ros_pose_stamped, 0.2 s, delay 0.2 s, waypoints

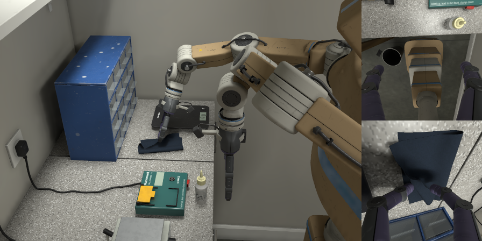R 572 -372 27, 28 37 -89, -14 93 35, 27, tips 0 -22 146, 0 21 147. L 346 15 192, 0 0 -100, 0 -100 0, 126, tips 0 75 146, 0 -74 147. Camera 392 769 836, 8 -84 -54, -100 -8 -2
right_pose: {position: {x: 0.5719, y: -0.3725, z: 0.0267}, orientation: {x: -0.044, y: 0.970, z: 0.185, w: 0.151}}
right_gripper: {position: 0.0268}
right_thumb: {thumb_x: 0.0000, thumb_y: -0.0219, thumb_z: 0.1461}
right_index: {index_x: 0.0000, index_y: 0.0215, index_z: 0.1467}
left_pose: {position: {x: 0.3464, y: 0.0148, z: 0.1924}, orientation: {x: -1.000, y: 0.000, z: 0.001, w: 0.001}}
left_gripper: {position: 0.1261}
left_thumb: {thumb_x: 0.0000, thumb_y: 0.0746, thumb_z: 0.1460}
left_index: {index_x: 0.0000, index_y: -0.0740, index_z: 0.1465}

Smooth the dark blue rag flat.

right_pose: {position: {x: 0.5720, y: -0.3746, z: 0.0327}, orientation: {x: -0.043, y: 0.970, z: 0.187, w: 0.149}}
right_gripper: {position: 0.0276}
right_thumb: {thumb_x: 0.0000, thumb_y: -0.0215, thumb_z: 0.1462}
right_index: {index_x: 0.0000, index_y: 0.0224, index_z: 0.1467}
left_pose: {position: {x: 0.3465, y: 0.0146, z: 0.1925}, orientation: {x: -1.000, y: 0.000, z: 0.000, w: 0.001}}
